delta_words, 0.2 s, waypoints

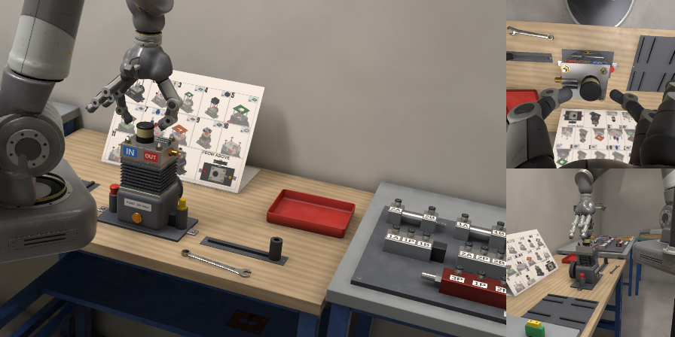R -198 555 1552, 0 100 0, -94 0 34, 66, tips 0 -44 170, 30 125 157, 0 45 175, -30 122 159. Base. Camera 1596, 4 39 92, 100 -9 0

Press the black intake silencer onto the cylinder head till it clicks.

R right 11 up 30 near 10 tipaway 0 open 4t500496505i500500500m500501502r500504497 B500500500
